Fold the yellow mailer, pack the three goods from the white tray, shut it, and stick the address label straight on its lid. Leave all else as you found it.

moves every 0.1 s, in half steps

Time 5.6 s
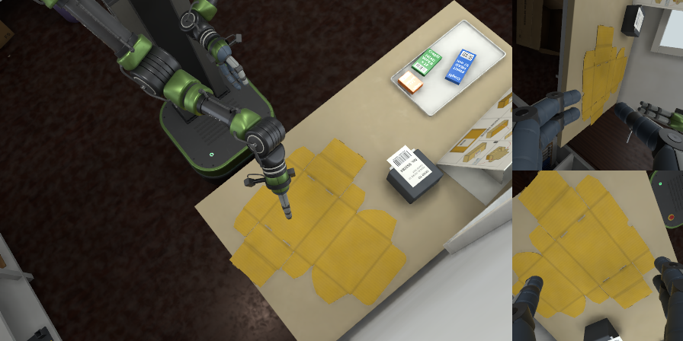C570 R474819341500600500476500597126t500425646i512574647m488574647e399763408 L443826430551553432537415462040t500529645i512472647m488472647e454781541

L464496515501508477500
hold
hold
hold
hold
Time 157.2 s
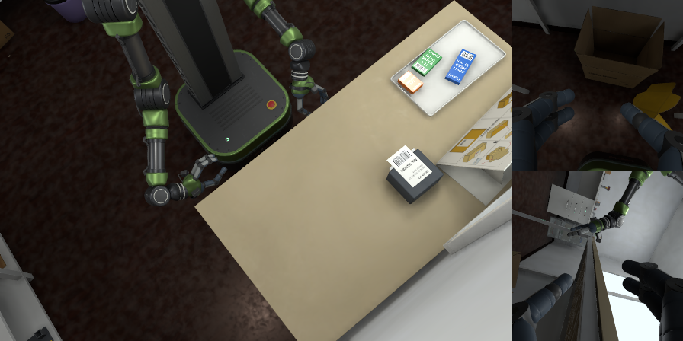C570 R411896387578493562469409529058t500462645i512537646m488537646e365848437 L500918448542582461427505432054t500536645i512465647m488465647e439848548

R499546502e500548500 L499546502e501548498
R499546502e500548500 L499546502e501548498
R501546503e500548500 L499546502e501548498
R501544503e500548500 L501546503e501548498
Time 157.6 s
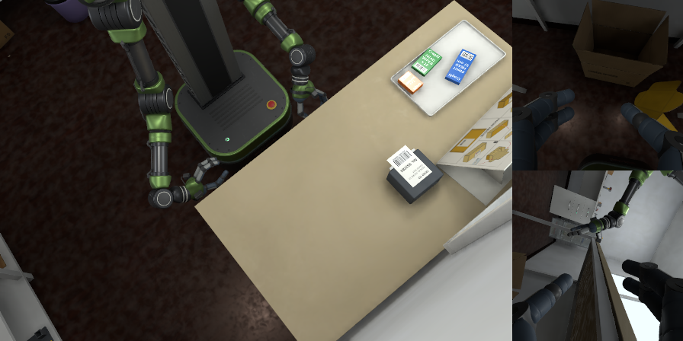C570 R411905387578493562469409529058t500462645i512537646m488537646e365856437 L500927448542582461427505432054t500536645i512465647m488465647e439857548

R500544500e500548500 L502546501e501548498
R499548502e499548497 L500548500e501550498
R499548502e499548497 L500548500e501550498
R499548502e500548500 L499546502e500548500
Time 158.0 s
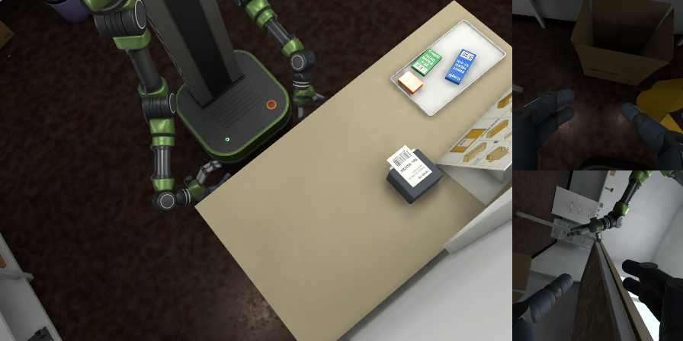C570 R411913387578493562469409529058t500462645i512537646m488537646e365865437 L500936447542582461427505432054t500536645i512465647m488465647e439866548

R500544500e500548500 L499544502e500548500
R502546501e501548498 L499548502e500548500
R501546503e500548500 L499548502e501548498
R501548503e500548500 L501548503e501548498
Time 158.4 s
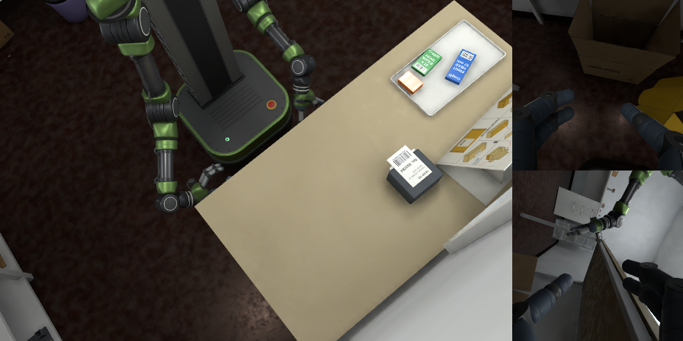C570 R411922387578493562469409529058t500462645i512537646m488537646e365874437 L500944448542582461427505432054t500536645i512465647m488465647e439875548

R499548502e500548500 L502546501e501548498
R499548502e501548498 L500548500e501550498
R500546500e500548500 L500546500e501550498
R500546500e500548500 L499548502e500550500
